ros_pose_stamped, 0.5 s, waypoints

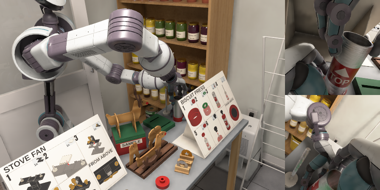R 654 -121 137, 2 -2 -100, 78 62 1, 56, tips 21 20 153, 34 96 155, 9 96 154. L 663 -116 18, -53 -52 -67, -70 71 0, 33, tips 22 -21 153, 22 -94 155, 9 -56 79. Base. Camera 333 -1319 840, 9 88 -47, 99 -15 -8
right_pose: {position: {x: 0.6543, y: -0.1207, z: 0.1373}, orientation: {x: 0.435, y: 0.900, z: -0.003, w: 0.013}}
right_gripper: {position: 0.0561}
right_thumb: {thumb_x: 0.0213, thumb_y: 0.0197, thumb_z: 0.1531}
right_index: {index_x: 0.0342, index_y: 0.0959, index_z: 0.1550}
right_middle: {middle_x: 0.0092, middle_y: 0.0964, middle_z: 0.1540}
left_pose: {position: {x: 0.6626, y: -0.1165, z: 0.0184}, orientation: {x: 0.348, y: -0.845, z: 0.154, w: 0.375}}
left_gripper: {position: 0.0332}
left_thumb: {thumb_x: 0.0218, thumb_y: -0.0211, thumb_z: 0.1532}
left_index: {index_x: 0.0215, index_y: -0.0937, index_z: 0.1547}
left_middle: {middle_x: 0.0086, middle_y: -0.0559, middle_z: 0.0791}
base: {forward: 0.0000, left: 0.0000, turn_left: 0.000}

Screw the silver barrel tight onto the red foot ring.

right_pose: {position: {x: 0.6553, y: -0.1207, z: 0.1389}, orientation: {x: 0.383, y: 0.924, z: 0.005, w: 0.008}}
right_gripper: {position: 0.0557}
right_thumb: {thumb_x: 0.0211, thumb_y: 0.0192, thumb_z: 0.1529}
right_index: {index_x: 0.0331, index_y: 0.0949, index_z: 0.1540}
left_pose: {position: {x: 0.6630, y: -0.1162, z: 0.0188}, orientation: {x: 0.348, y: -0.845, z: 0.154, w: 0.375}}
left_gripper: {position: 0.0184}
left_thumb: {thumb_x: 0.0250, thumb_y: -0.0514, thumb_z: 0.1470}
left_index: {index_x: 0.0259, index_y: -0.0638, index_z: 0.1477}
left_middle: {middle_x: 0.0087, middle_y: -0.0552, middle_z: 0.0797}
base: {forward: 0.0000, left: 0.0001, turn_left: 0.000}
